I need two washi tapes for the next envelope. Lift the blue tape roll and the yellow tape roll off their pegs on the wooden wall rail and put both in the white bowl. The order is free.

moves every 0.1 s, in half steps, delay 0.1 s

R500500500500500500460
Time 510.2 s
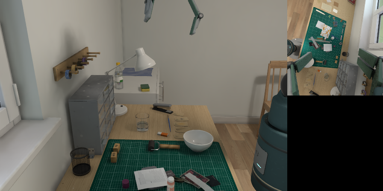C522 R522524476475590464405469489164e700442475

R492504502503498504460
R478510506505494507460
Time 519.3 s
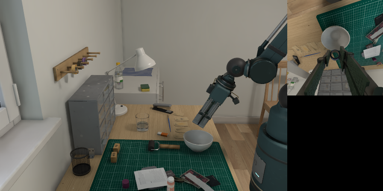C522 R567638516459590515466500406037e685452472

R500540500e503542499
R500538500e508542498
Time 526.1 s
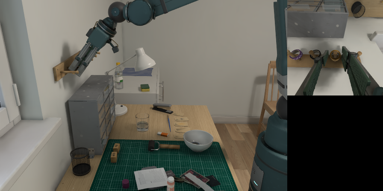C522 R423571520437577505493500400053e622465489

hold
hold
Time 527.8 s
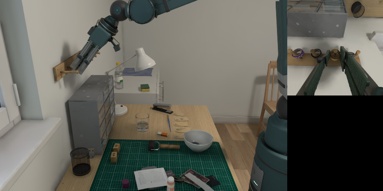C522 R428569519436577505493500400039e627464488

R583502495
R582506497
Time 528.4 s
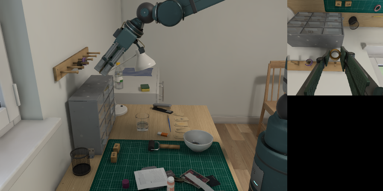C522 R455572518436576505492500400041e652461484

R586556502499504490500
R587560500499506490500
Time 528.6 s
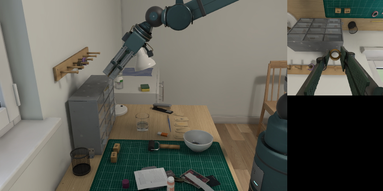C522 R462575517436577505492500400041e658461482

R586562502499504490500
R588562502499504490500
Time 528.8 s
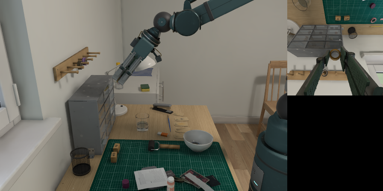C522 R472582517438578506490500400042e664461481

R588562502499504490500
R587562500500506491500
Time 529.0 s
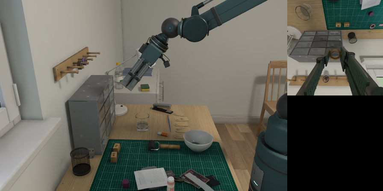C522 R481589517439579506489499401042e669461480

R587562500499506490500
R589562501499506490500
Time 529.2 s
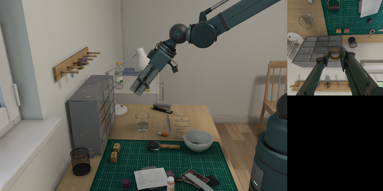C522 R494597517441581508486499401042e674462478

R588562502500506488500
R586560502500506488500
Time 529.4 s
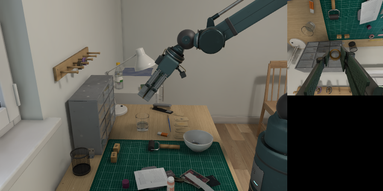C522 R503604517443582508484499401042e678462477

R586562502499506490500
R588562502499506490500
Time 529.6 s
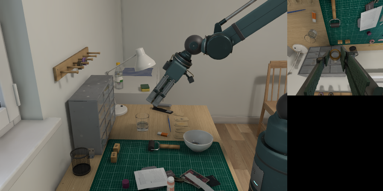C522 R513611517445583509482499402042e682463476

R589562501499508490500
R586562502499508490500
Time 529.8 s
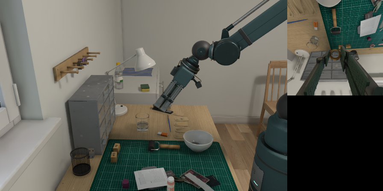C522 R523618518447584510480499402042e686464474

R586562502500508491500
R588562502499508490500
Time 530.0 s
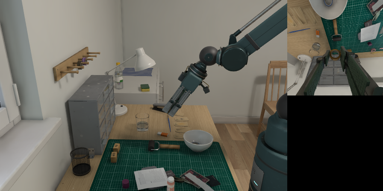C522 R532624518449585511477499403042e688464473

R589562501500510488500
R586562502500510488500
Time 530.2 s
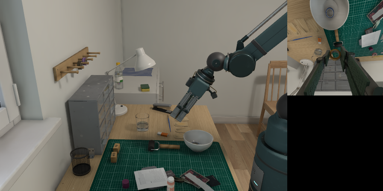C522 R542631518451586512475499403042e690465471

R584558501499510490500
R576554503499510490500
